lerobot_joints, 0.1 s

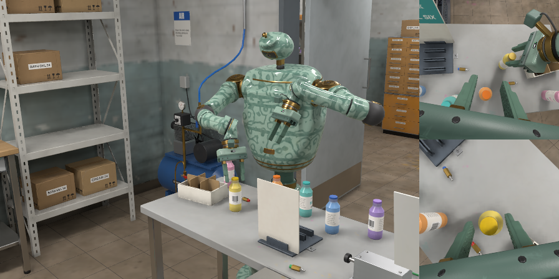R joints 77 1 -77 67 -141 85 -13, 557 87 132, 24 30 -92, 78 -63 0, 53. L joints 82 59 -61 125 -137 100 7, 475 215 295, 49 -22 -84, -43 -90 -1, 40. Torso joints 384. Base. Camera 1972 1072 765, -76 -59 -26, -61 79 -3
{"right_j1.pos": 77.1, "right_j2.pos": 1.2, "right_j3.pos": -76.9, "right_j4.pos": 66.7, "right_j5.pos": -140.6, "right_j6.pos": 85.3, "right_j7.pos": -12.7, "right_grip.pos": 48, "left_j1.pos": 82.0, "left_j2.pos": 59.1, "left_j3.pos": -61.1, "left_j4.pos": 125.1, "left_j5.pos": -136.5, "left_j6.pos": 99.9, "left_j7.pos": 6.9, "left_grip.pos": 36, "t1.pos": 384.2, "forward.pos": 0.0, "left.pos": 0.0, "turn_left.pos": 0.0}

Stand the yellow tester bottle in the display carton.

{"right_j1.pos": 77.1, "right_j2.pos": 1.2, "right_j3.pos": -76.9, "right_j4.pos": 66.7, "right_j5.pos": -140.5, "right_j6.pos": 85.4, "right_j7.pos": -12.7, "right_grip.pos": 45, "left_j1.pos": 82.0, "left_j2.pos": 59.1, "left_j3.pos": -61.0, "left_j4.pos": 125.1, "left_j5.pos": -136.5, "left_j6.pos": 99.9, "left_j7.pos": 6.9, "left_grip.pos": 36, "t1.pos": 384.2, "forward.pos": 0.0, "left.pos": -0.2, "turn_left.pos": 0.0}
